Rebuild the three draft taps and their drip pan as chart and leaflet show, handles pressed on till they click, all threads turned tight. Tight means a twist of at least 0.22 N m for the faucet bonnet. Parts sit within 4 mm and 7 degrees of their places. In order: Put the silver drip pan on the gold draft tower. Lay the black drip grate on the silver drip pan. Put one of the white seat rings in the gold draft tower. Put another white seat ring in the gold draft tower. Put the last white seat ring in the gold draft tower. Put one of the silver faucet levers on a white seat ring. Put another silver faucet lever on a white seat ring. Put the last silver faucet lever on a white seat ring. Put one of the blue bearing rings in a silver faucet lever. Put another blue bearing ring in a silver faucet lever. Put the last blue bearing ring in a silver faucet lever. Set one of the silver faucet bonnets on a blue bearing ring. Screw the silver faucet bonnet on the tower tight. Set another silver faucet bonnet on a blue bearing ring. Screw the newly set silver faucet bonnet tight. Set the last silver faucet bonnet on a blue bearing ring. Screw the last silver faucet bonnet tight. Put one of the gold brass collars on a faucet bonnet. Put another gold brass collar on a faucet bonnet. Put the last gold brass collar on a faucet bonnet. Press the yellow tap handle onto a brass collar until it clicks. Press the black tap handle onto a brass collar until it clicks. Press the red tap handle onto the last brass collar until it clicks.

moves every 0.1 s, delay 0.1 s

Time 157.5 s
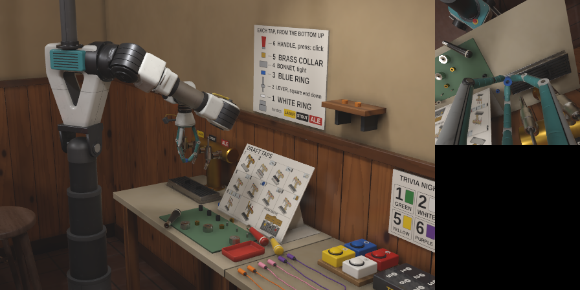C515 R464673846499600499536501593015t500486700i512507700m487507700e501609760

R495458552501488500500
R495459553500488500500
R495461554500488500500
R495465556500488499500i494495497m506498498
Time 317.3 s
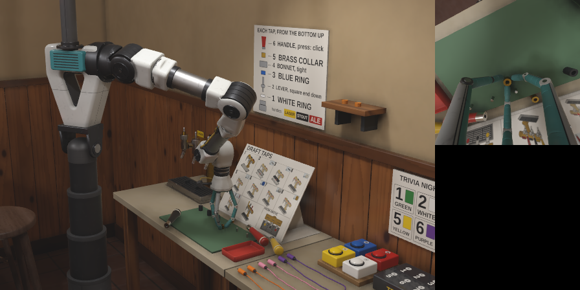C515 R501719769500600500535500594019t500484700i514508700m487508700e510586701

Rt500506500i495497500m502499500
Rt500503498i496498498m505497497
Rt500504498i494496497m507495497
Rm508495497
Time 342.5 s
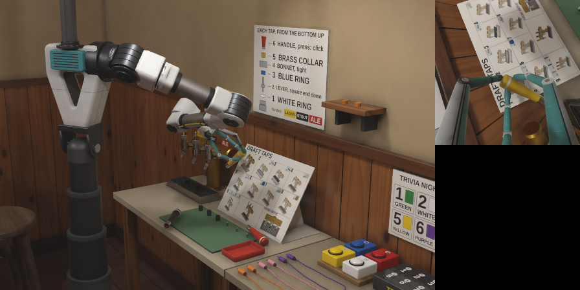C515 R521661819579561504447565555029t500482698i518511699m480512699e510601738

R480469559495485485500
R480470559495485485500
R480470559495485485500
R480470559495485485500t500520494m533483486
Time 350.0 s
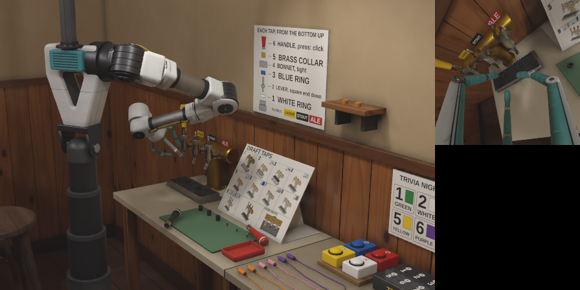C515 R454670846543570557470571437049t500469699i527515700m473515700e502597773

R503535448479494512500
R502535448479494513500
R503535448480494513500
R503535449480494513500
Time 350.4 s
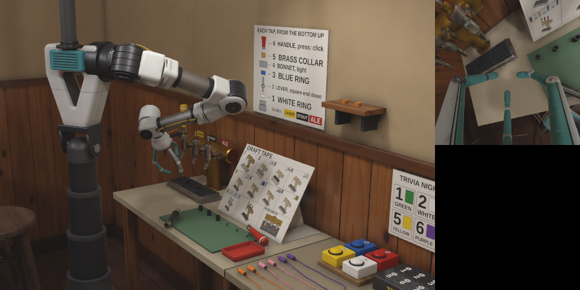C515 R454684827528587541466549420049t500469699i527515700m473515700e509594759

R503536449480493513500
R503536450480493513500e509492464
R503537450480494513500e507494468
R503535452481494512500e505495475
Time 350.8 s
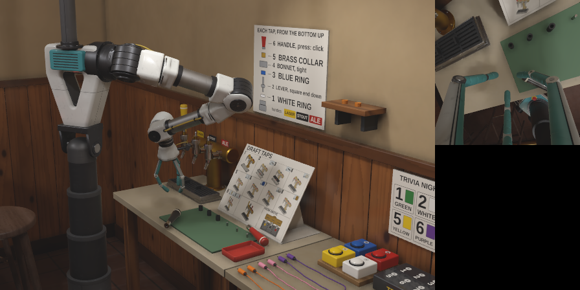C515 R455697808512597521468523408049t500469699i527515700m473515700e513590747

R501524466486496508500
hold
hold
hold
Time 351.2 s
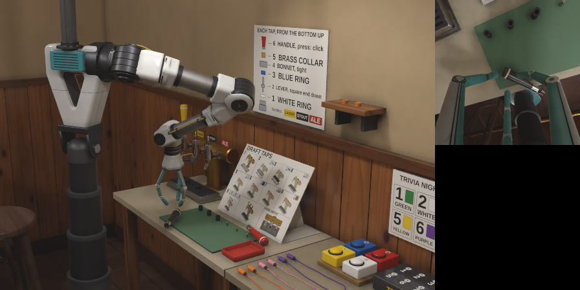C515 R455705796502600506470507405049t500469699i527515700m473515700e514589741

R499499499
R499499499500500500500
hold
R500508500
R501524500
R502534501
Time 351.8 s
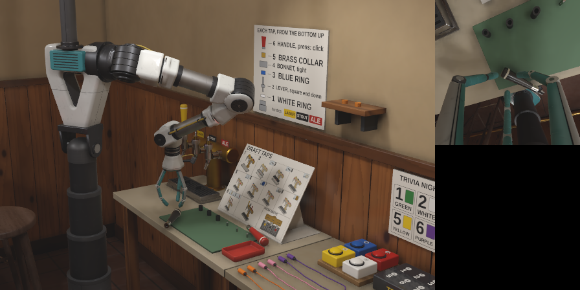C515 R455707796502600506470506405049t500469699i527515700m473515700e514589741

R501533501
R500522501
R499511500
hold
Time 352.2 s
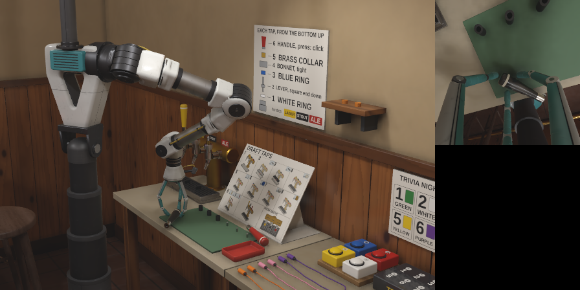C515 R456717796502600506470506405049t500469699i527515700m473515700e512594744

hold
Rt500505500i495497500m505498500
hold
Rm505498500
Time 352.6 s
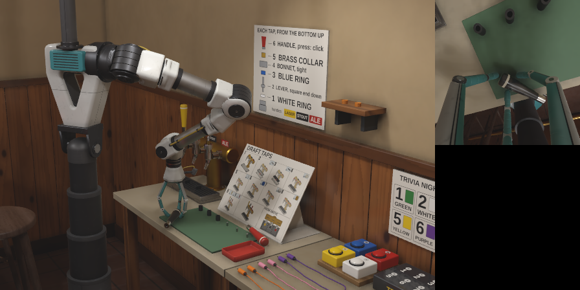C515 R456718796502600506470506405044t500472699i525514700m475514700e512595744

Rt500505500i495497500m504497500
Rm504497500
Rt500505500i495497500m504497500
Rt500502499i496498499m504498499
Rt500506498i491495497m509495497
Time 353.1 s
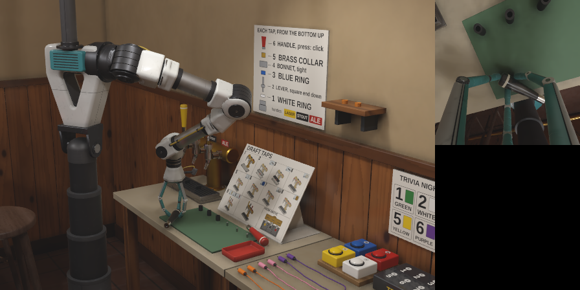C515 R456718796502600506470506405034t500476699i520511700m480512700e512595744

Rt500510497i486492495m514492495
Rt500511497i486492495m514492495
hold
Ri486493495
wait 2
R499485501501499499500t500516495i478488492m522488492
R499471506503499498500t500523492i470483487m530484487
R500463522508497495500t500523492i469483486m531483486
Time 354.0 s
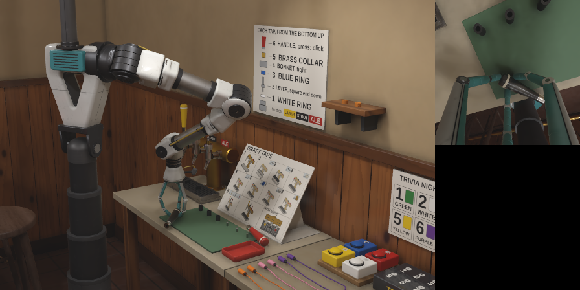C515 R456717796502600506471506405032t500477699i519511699m480511699e512595744

R501464538513496492500
R501467550517495490500i469482486
R501467555519496489500
R499465554520496489500
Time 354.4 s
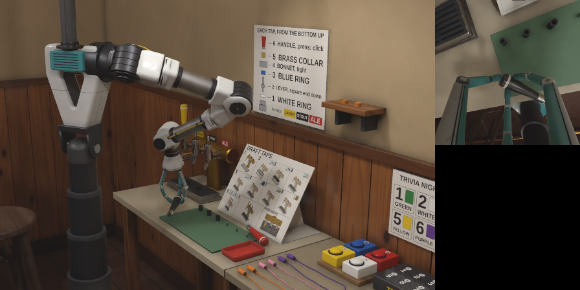C515 R457705808509598519476521405030t500479698i519511699m481511699e513592744

R498462551520497489500
R496459549520498490500e496502514
R496457547520500490500e496502515
R495455545520501490500t500521494i468483486m531483487e495502517
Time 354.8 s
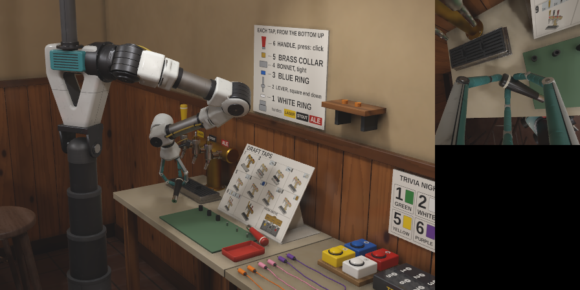C515 R458692828520589541483545412030t500479698i519511699m481511699e511594750

R494453543521502491500e494503518
R493450541521502491500e493504518
R493449539521503491500
R493447536520505491500
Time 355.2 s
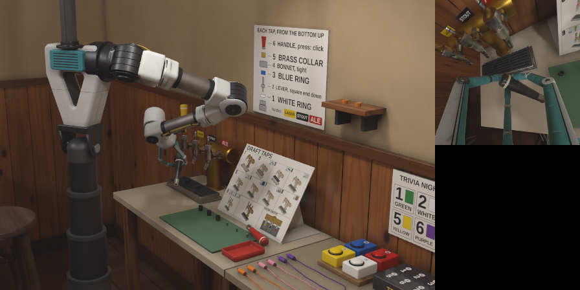C515 R457676844530574561488566426030t500479698i519511699m481512699e509595757

R494447534520506492500
R496446533521507492500
R498446532521508492500
R501448531521509493500e488502525
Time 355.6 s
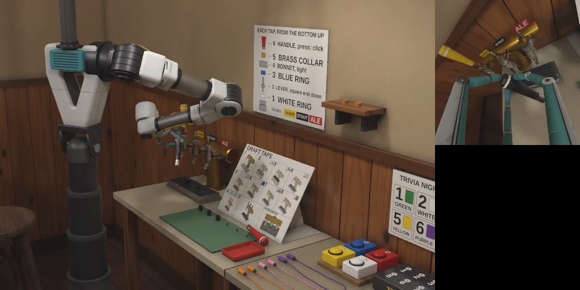C515 R456657858540554574491582444030t500479698i519511699m481512699e505598765

R504451529521510493500e488501525
R508455528520511493500e488501523
R512460528520512493500m532483486e487502521
R518467527519513494500e487502519
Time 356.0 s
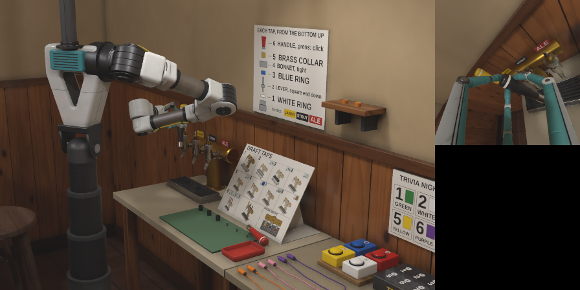C515 R459638869553532579493594466030t500479698i519511699m481512699e500599775

R522473527519513494500
R527478527518514494500
R528483525517514494500t500520493i467483485
R521489517512510496500
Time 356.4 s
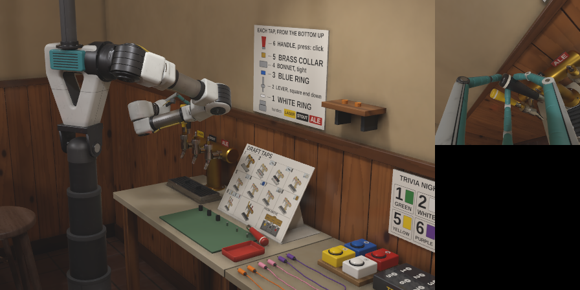C515 R467627878566510574497599489030t500479698i519511699m481512699e495600782

R510494508
hold
hold
hold
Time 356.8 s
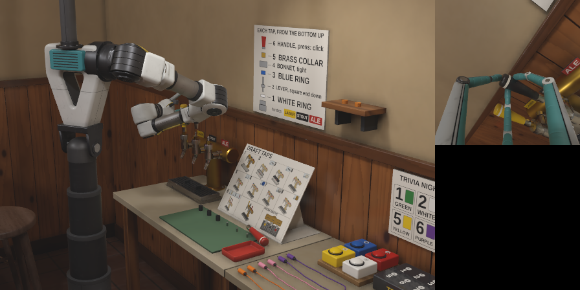C515 R474624882573501569500600499030t500480698i519511699m481512699e493601784

hold
R499503500499500502500t500519494i467484485m533484486
R499507500497500504500
R499509500
R498509500
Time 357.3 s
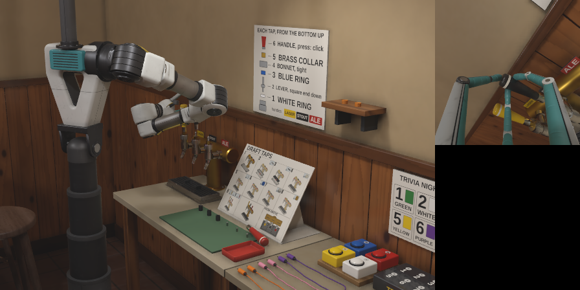C515 R474625882573503569498600498030t500480698i519511699m481512699e493601784

R498508500
R498508500
R498505499
hold
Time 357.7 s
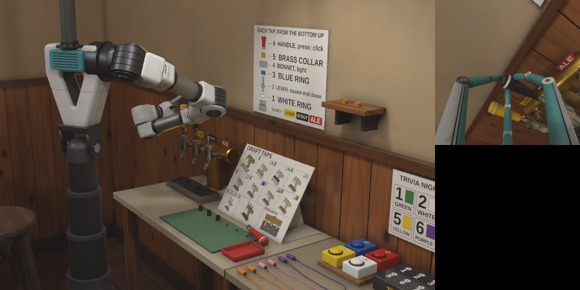C515 R474629883573505569496600497030t500480698i519511699m481512699e492603783

hold
hold
R499505500
R499510499
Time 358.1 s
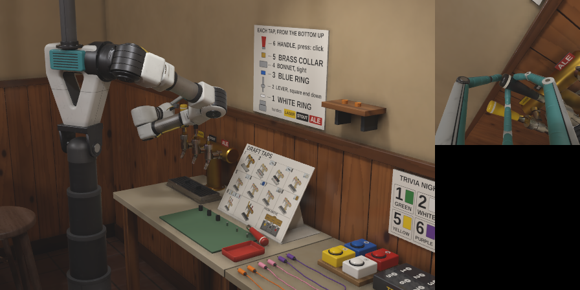C515 R474630882572505569496600497030t500480698i519511699m481512699e492603783

R498515499
R498515499e498504500
R498517499
R499520499t500522494i466488486m533488487
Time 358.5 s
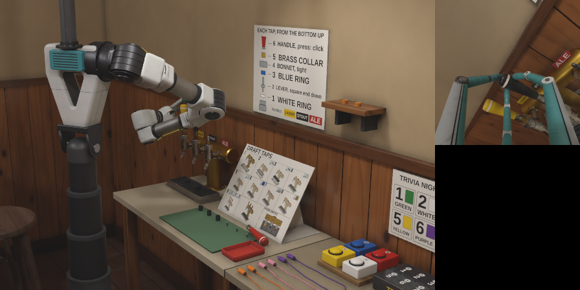C515 R474633882573504569497600498031t500476698i519508699m481509699e491605783

R499518500498500501500
R499514499t500529492i470488488m530488488
R499506500
R499499500
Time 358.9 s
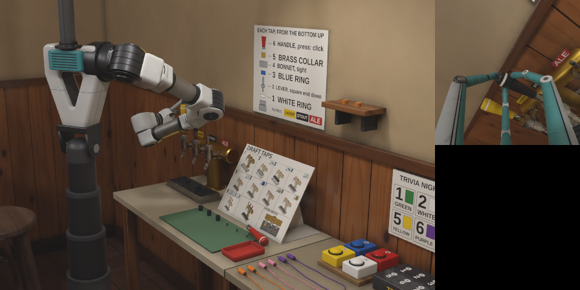C515 R473635882573503569497600499032t500471700i519503698m481504698e490605784

R499492499
R499487499
R499488499t500526492i469486486m531485486
Rt500522493i468481485m531481485
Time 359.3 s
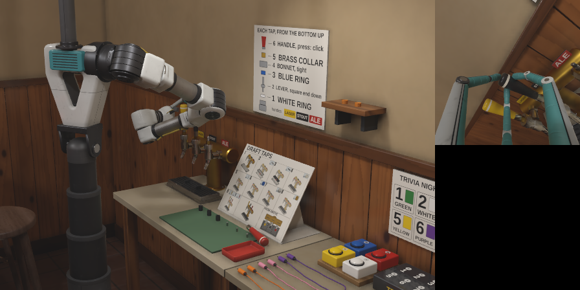C515 R474633882572505569496600497030t500479698i519510699m481510699e491604783

hold
hold
R498495500t500509497i483489494m516489494
R498497500t500499500i500500501m500500501
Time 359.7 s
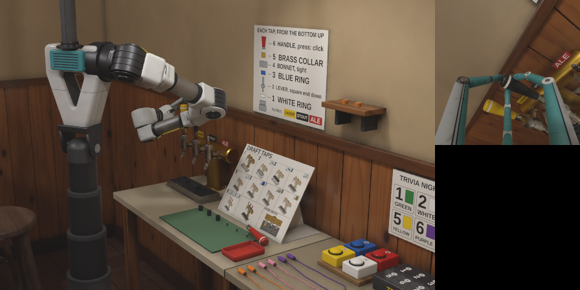C515 R474632882572506569496600496030t500480698i519511699m481511699e492604783

R498498500i501500500m499500500
R497500498t500497501i501500500m499500500
R489501490t500496500i501500499m499501499
R480502479499500501500t500499500i498499499m501500499
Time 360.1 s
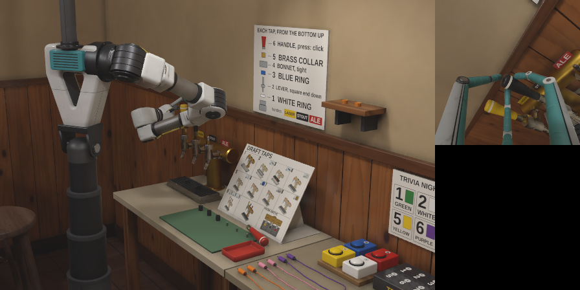C515 R473631882573505569496600497034t500479698i522512700m478512700e492604783

R475506466496502504500t500495500i504503499m496503499
R477511456492504507500t500494501i506504500m494503500e494530478
R483517450487506510500t500493501e492543464
R490522447485507513500t500495501e490548455
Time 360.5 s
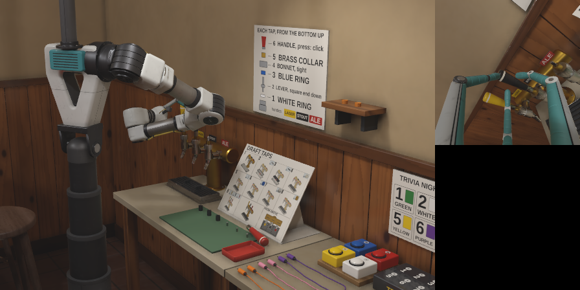C515 R466635871574514566490599491045t500472698i526515699m474515699e490609781

R498526447485508514500i501500500e489547449
R504530449485508515500e487544445
R511534451485509515500e489537444
R515537453486509515500e493527447
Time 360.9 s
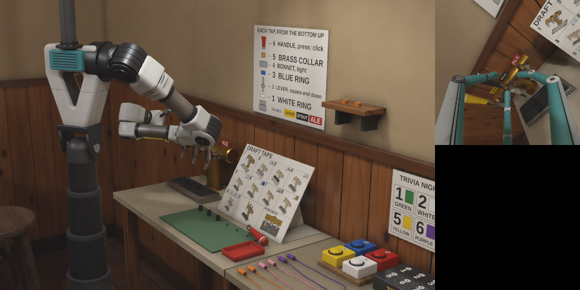C515 R466646852574538555471592475049t500469699i527516699m473516699e486625765

R519538453487510516500e499517451
R520537453488511516500e504509454
R521536453489512516500
R521536453489512516500
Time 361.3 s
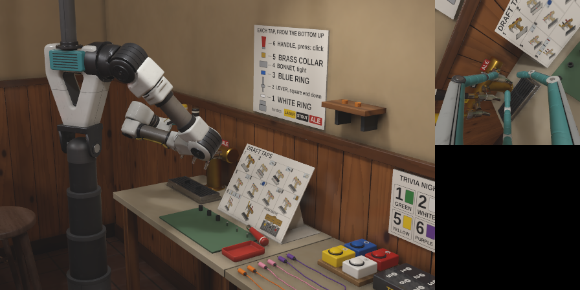C515 R472661835570560539451580466049t500469699i527516699m473516699e485633747

R521536452490513517500
R521534451491514517500
R521533450492514517500
R521532450493515516500
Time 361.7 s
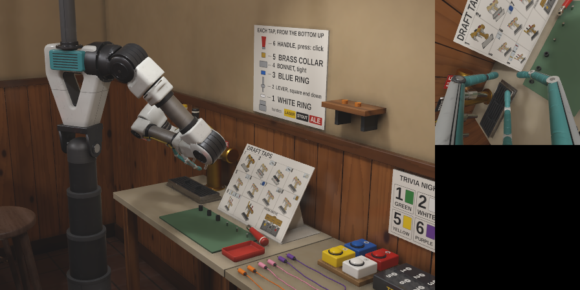C515 R480675817561577521431564467049t500469699i527516699m473516699e488632732

R521530450493516516500
R521528451494516516500
R521527452495517516500
R521525452496518515500
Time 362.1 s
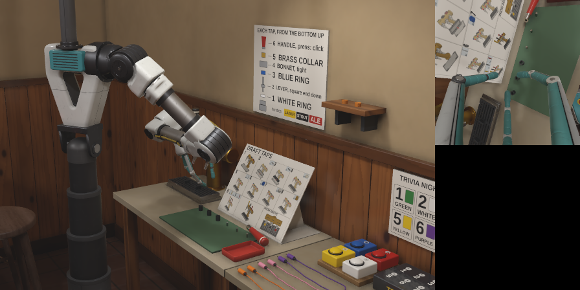C515 R486686799547588505415547477050t500469699i527516699m473516699e492626717

R521523453497518514500
R521521454497519514500
R522520455498519513500
R522519456499520513500
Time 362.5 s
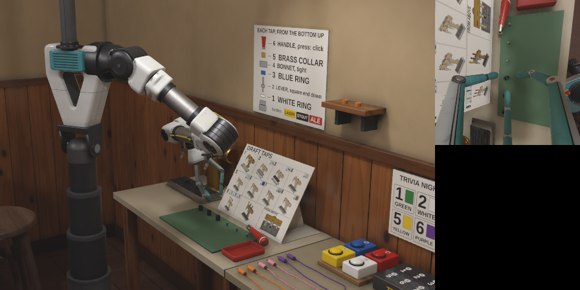C515 R493695782531595492405531495050t500469699i527516699m473516699e497615703

R522516457500521511500
R522514458500521511500
R522513460501521510500
R523511462501521509500
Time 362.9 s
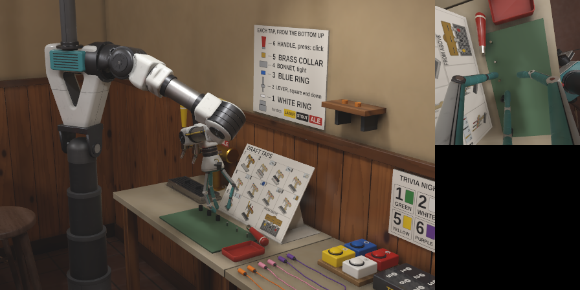C515 R500702766515598487403517519050t500469699i527516699m473516699e501600693

R524510463502522508500
R526508465503522507500
R526507466503523506500
R527505468504523505500
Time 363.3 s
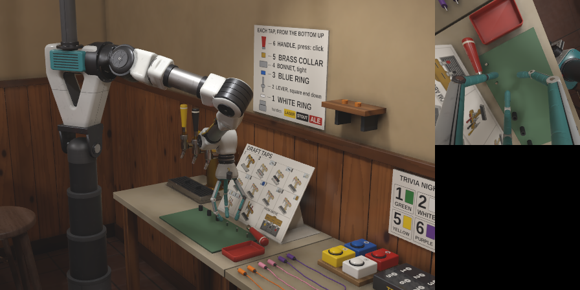C515 R508706754502599487410507544050t500469699i527516699m473516699e507582689

R528504470504523504500
R530502471505523503500
R531501473506523502500
R532500473506523501500
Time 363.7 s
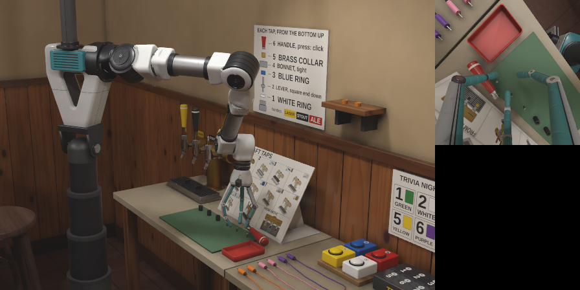C515 R517708744494600493426501567050t500469699i527516699m473516699e512562696

R533498474506522500500
R535497476506522499500
R536496477507522498500
R534496479507521497500
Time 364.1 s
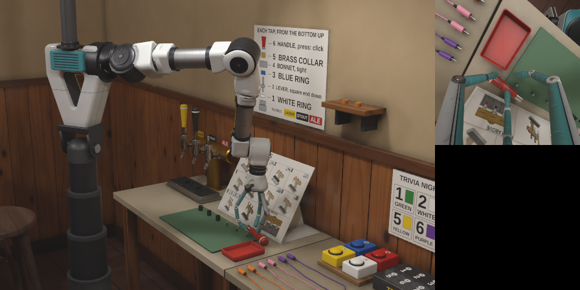C515 R529708736493600502446495584050t500469699i527516699m473516699e514552701

R524496485505515497500
R511497492
hold
hold
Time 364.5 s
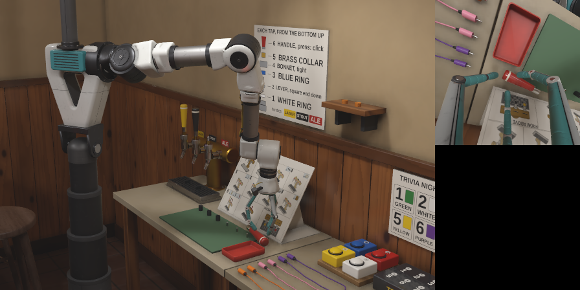C515 R538707731496600508461491591050t500469699i527516699m473516699e514549702

hold
hold
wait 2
R495499500
R494499500
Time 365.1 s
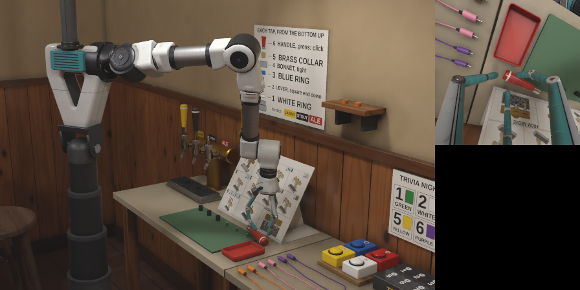C515 R538707731496600508461491591050t500469699i527516699m473516699e514549702

hold
hold
hold
R496515505500499500500
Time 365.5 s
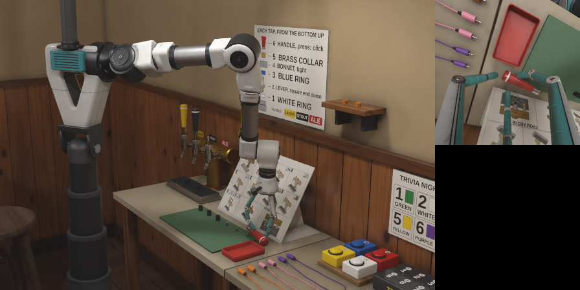C515 R537707731496600508461491591050t500469699i527516699m473516699e514549702

R495530508500497500500
R494535507
R497528504
R498516502
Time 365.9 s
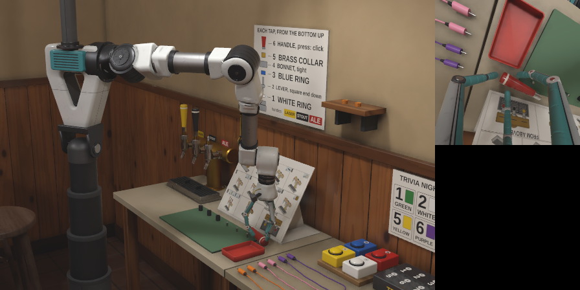C515 R536715733495600508459491591050t500469699i527516699m473516699e512559696

hold
hold
Rt500502500i498499500m502499500
Rt500504500i496498500m504498500
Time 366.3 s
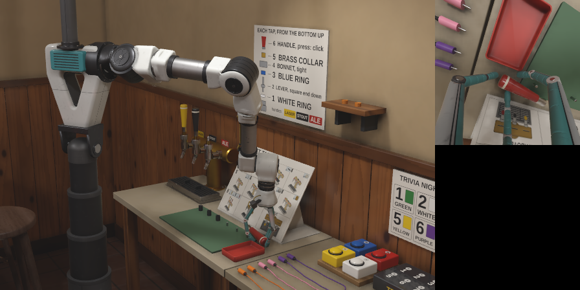C515 R536720734496600508458491590049t500469699i527516699m473516699e511566693

hold
Rt500504500i496498500m504498500
Rt500504500i496498500m504498500
Rt500504500m504498500
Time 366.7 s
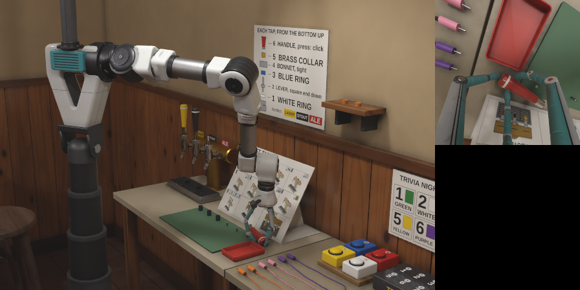C515 R536720734496600508458491590041t500473699i523513699m477514699e511566693

Rt500504500i496498500m504498500
Rt500504500i501500500m499500500
Rt500501500i497498499m503498499
Rt500505498i492495497m509495497
Rt500509497i486492496m515492496
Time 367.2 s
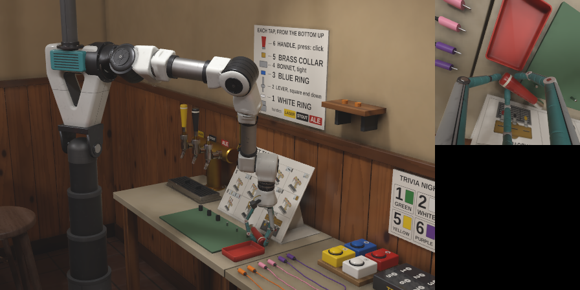C515 R536720734496600508458491590035t500477699i521512699m479512699e511566693

Rt500510497i486493496m514493496
hold
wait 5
R499498500
hold
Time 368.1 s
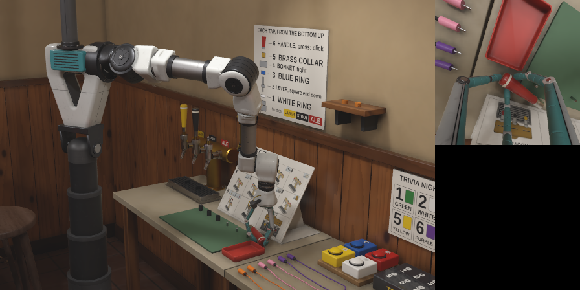C515 R536720734496600508458491590032t500478698i520511699m480511699e511566693

hold
hold
R498483502500499498500t500512497i481491494m519491494
R496469505499498497500t500514496i478490493m521490493
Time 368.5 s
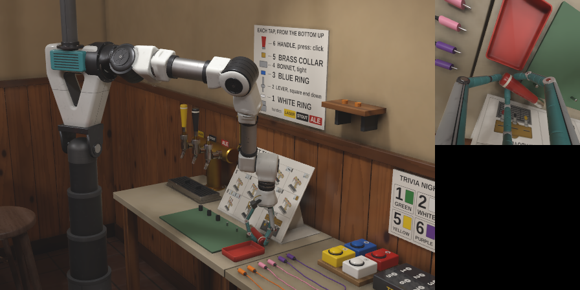C515 R537720734496600508458491590032t500479698i520511699m480511699e511566693

R492463513498495494500i478489492m522490492
R486467521498493491500
R482472528498491489500t500516495i474487491m525488491
R478472534498489486500t500518494i471485489m528486489
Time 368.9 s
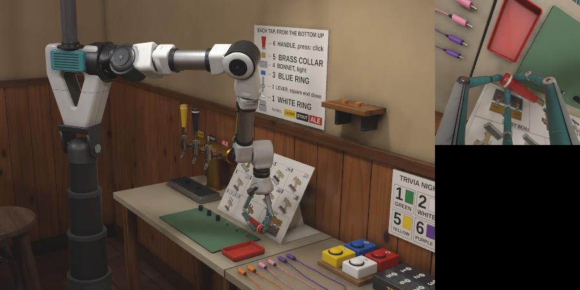C515 R535709739503600505452497588031t500480698i520511699m481511699e513554699

R477470539498487483500t500520493i468484487m531484487
R477469544498486482500
R477468546498486481500
R477468546497486481500
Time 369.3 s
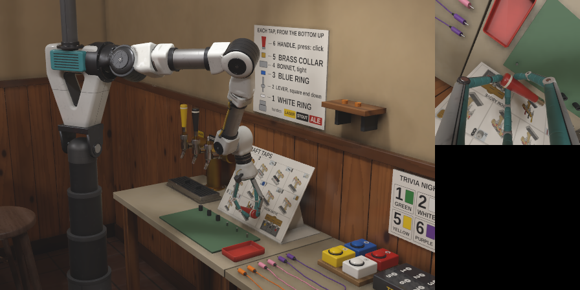C515 R529699752522598504440510579030t500481697i520511699m481512699e512552697

R477468545497486481500
R478468545497486481500
R478468544497486480500
R478469543497486480500t500518494i467484486
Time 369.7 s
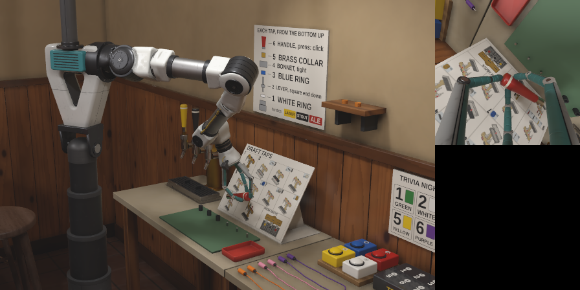C515 R523688768542591506431527567030t500481697i520511699m481512699e511566693

R478469543497486480500
R478469544497486480500
R478469544497486480500
R477469544497486480500
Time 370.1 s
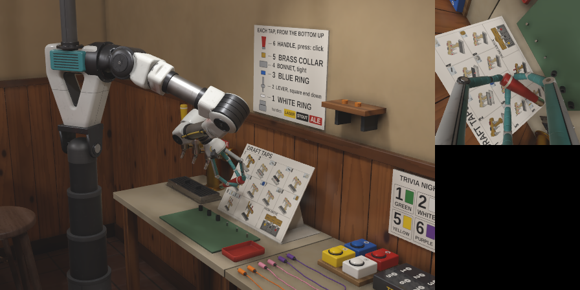C515 R517677783560579511429546554030t500481697i520512699m481512699e504594692

R477470544496486480500i467485486m531484487
R478470544496486480500
R479470543497485481500
R479470543497485481500
